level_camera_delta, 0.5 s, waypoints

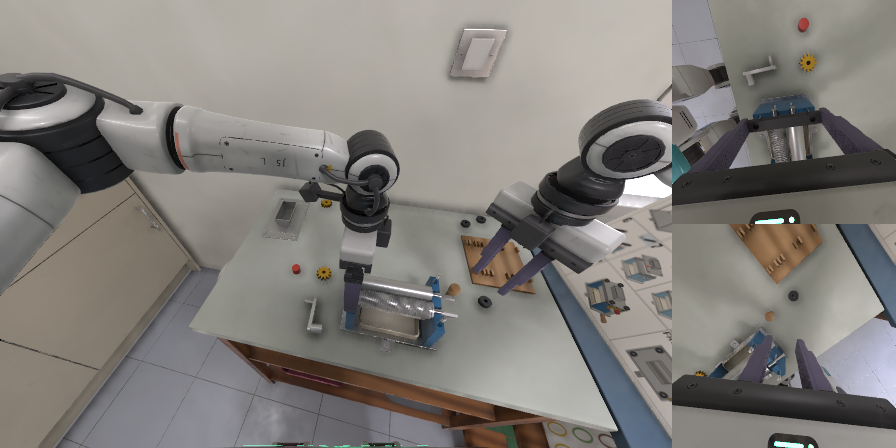R 287 360 216, 0 100 1, 50 1 -87, 40. L 40 402 241, 0 100 0, 20 0 98, 119. Base. Head 0 46. Camera 537, 0 72 70, 100 0 0

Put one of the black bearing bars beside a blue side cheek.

R500500500 L500507501500500500490 B500500500 E499500
